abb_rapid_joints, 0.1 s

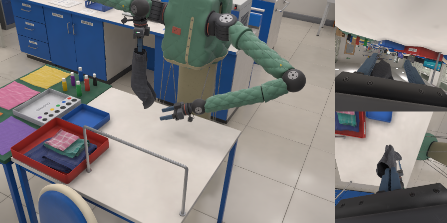R joints 116 30 -95 112 113 -89 -32, 641 5 487, 1 0 -100, -93 -38 -1, 3. L joints 70 65 -105 127 -125 0 -174, 593 124 104, 34 -87 -36, 93 37 -1, 69. Torso joints 728. Base. Camera 2056 918 1242, -74 -39 -56, -49 87 4
T_ROB_R: MoveAbsJ [116.2,30.5,-95.2,111.6,113.1,-89.1,-32.2], vmax, fine, tool0;
T_ROB_R: g_MoveTo 3.3;
T_ROB_L: MoveAbsJ [69.5,65.0,-105.2,126.6,-124.8,0.1,-173.8], vmax, fine, tool0;
T_ROB_L: g_MoveTo 69.4;
Set_torso [728.5];
Set_base [0.0,0.0,0.0];

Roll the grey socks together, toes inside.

T_ROB_R: MoveAbsJ [116.2,30.5,-95.2,111.6,113.1,-89.0,-32.1], vmax, fine, tool0;
T_ROB_R: g_MoveTo 0.0;
